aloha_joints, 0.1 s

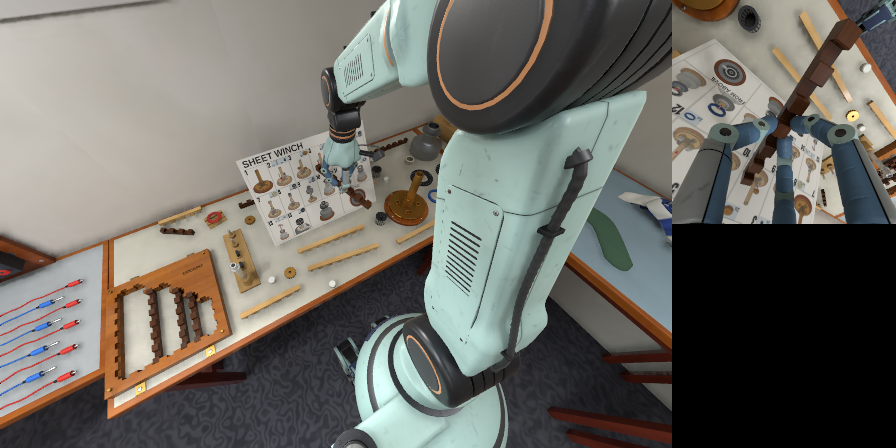R joints 8 10 108 2 56 -113, 418 -52 227, -2 2 -100, -24 97 2, 17, tips 0 -16 147, 14 9 146, -14 9 147. Torso joints 276. Base. Camera 34 176 693, 48 -27 -83, -48 -88 0
[0.131, 0.166, 1.883, 0.037, 0.976, -1.969, 0.12, 0.000, -0.016, 0.147, 0.014, 0.009, 0.146, -0.014, 0.009, 0.147, 0.276, 0.000, 0.000, 0.000]

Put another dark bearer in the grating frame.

[-0.017, 0.160, 1.915, 0.031, 0.951, -1.793, 0.01, 0.000, -0.011, 0.144, 0.009, 0.005, 0.144, -0.008, 0.004, 0.144, 0.276, 0.000, 0.000, 0.000]
